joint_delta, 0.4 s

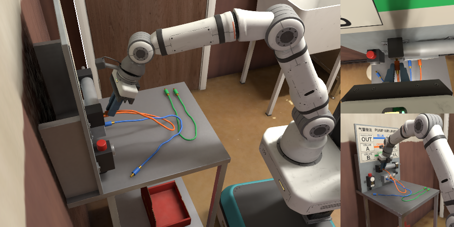R joints 7 25 79 9 50 -20, 730 -56 184, 46 6 -88, 15 -99 1, 13. Torso joints 336. Camera 696 663 840, -15 -71 -69, -98 19 1

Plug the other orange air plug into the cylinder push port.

R496524465496508508487
